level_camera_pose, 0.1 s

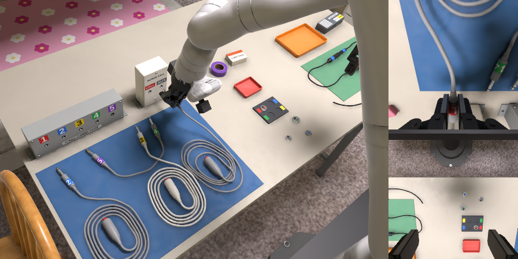R 460 518 618, 0 100 0, -79 0 -61, 85. L 27 702 622, -16 97 21, -80 0 -61, 11. Camera 776, 9 80 60, 99 -11 0
R615629404500600500421500439085 L507675406484597521420500439011

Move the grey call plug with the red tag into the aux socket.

L507675406484597521420500439000
